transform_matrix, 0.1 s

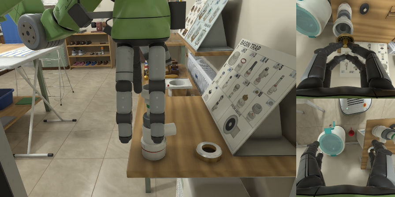R 363 -187 265, 0 0 -100, 14 99 0, 126, tips 18 -74 147, 18 74 147, -18 74 147, -18 -74 147. L 419 41 265, 38 -3 -92, 7 100 0, 6, tips 18 10 146, 18 -13 147, -18 -4 144, -18 7 144. Base. Camera 348 -464 394, 6 91 -40, 100 -8 -3
right matrix: -0.991 0.136 -0.001 0.363 0.136 0.991 -0.001 -0.187 0.001 -0.001 -1.000 0.265; gripper: 0.126; thumb: 0.018 -0.074 0.147; index: 0.018 0.074 0.147; middle: -0.018 0.074 0.147; ring: -0.018 -0.074 0.147
left matrix: -0.921 0.071 0.383 0.419 0.065 0.997 -0.030 0.041 -0.384 -0.003 -0.923 0.265; gripper: 0.006; thumb: 0.018 0.010 0.146; index: 0.018 -0.013 0.147; middle: -0.018 -0.004 0.144; ring: -0.018 0.007 0.144
base: 0.000 0.000 0.000

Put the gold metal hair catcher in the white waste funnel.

right matrix: -0.991 0.136 -0.001 0.364 0.136 0.991 -0.001 -0.187 0.000 -0.001 -1.000 0.265
left matrix: -0.924 0.073 0.376 0.408 0.066 0.997 -0.032 0.035 -0.377 -0.005 -0.926 0.256; gripper: 0.000; thumb: 0.018 0.000 0.142; index: 0.018 0.004 0.140; middle: -0.018 0.005 0.140; ring: -0.018 -0.002 0.140
